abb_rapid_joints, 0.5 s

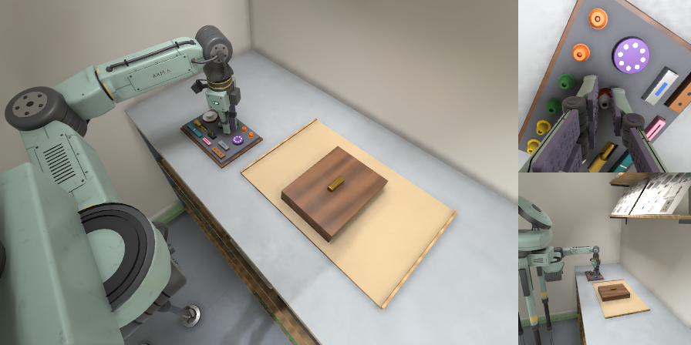R joints -98 98 84 106 -99 -94 45, 570 338 48, 0 0 -100, -81 -59 0, 12. Torso joints 593. Base. Camera 330 -181 587, 32 48 -81, 81 -59 -3
MoveAbsJ [-98.1,97.7,83.9,106.1,-99.2,-93.8,45.4], vmax, fine, tool0;
g_MoveTo 11.9;
Set_torso [593.5];
Set_base [0.0,0.0,0.0];

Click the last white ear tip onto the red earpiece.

MoveAbsJ [-98.2,97.6,83.8,106.3,-99.0,-93.8,45.3], vmax, fine, tool0;
g_MoveTo 0.5;
